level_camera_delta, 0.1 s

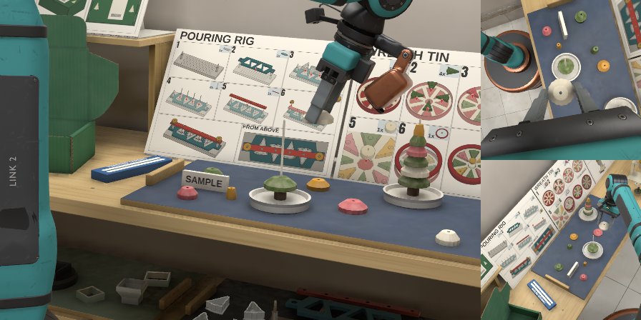R 140 242 1290, -35 92 16, 41 0 91, 50. Camera 432, 1 25 97, 100 -4 0

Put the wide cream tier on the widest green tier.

R460491535500496501495
